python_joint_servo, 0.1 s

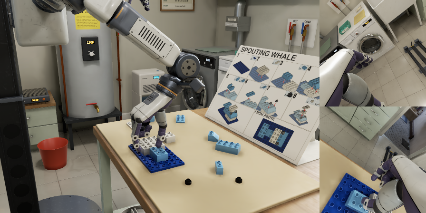R joints 54 94 -92 88 -89 89 -6, 209 -634 59, 0 0 -100, -100 2 0, 24, tips 15 20 124, 15 75 125, 7 43 74, -10 41 66, -21 39 60. L joints 82 53 -52 109 66 -97 46, 561 255 400, 0 0 -100, -100 0 0, 96, tips 15 12 123, 21 -106 124, 4 -106 125, -13 -107 122, -28 -104 102. Torso joints 785. Base. Camera -79 -1262 390, 43 85 -31, 89 -45 0
right.servo_j([0.936, 1.649, -1.600, 1.534, -1.554, 1.551, -0.101])
right.gripper.move(0.024)
right.move_thumb(0.015, 0.020, 0.124)
right.move_index(0.015, 0.075, 0.125)
right.move_middle(0.007, 0.043, 0.074)
right.move_ring(-0.010, 0.041, 0.066)
right.move_little(-0.021, 0.039, 0.060)
left.servo_j([1.432, 0.919, -0.911, 1.901, 1.146, -1.701, 0.801])
left.gripper.move(0.096)
left.move_thumb(0.015, 0.012, 0.123)
left.move_index(0.021, -0.106, 0.124)
left.move_middle(0.004, -0.106, 0.125)
left.move_ring(-0.013, -0.107, 0.122)
left.move_little(-0.028, -0.104, 0.102)
torso.move(0.785)
base.move(0.000, 0.000, 0.000)

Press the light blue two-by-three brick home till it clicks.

right.servo_j([0.925, 1.634, -1.609, 1.517, -1.552, 1.532, -0.103])
right.move_middle(0.007, 0.043, 0.073)
right.move_ring(-0.010, 0.041, 0.065)
left.servo_j([1.432, 0.919, -0.912, 1.901, 1.145, -1.701, 0.801])
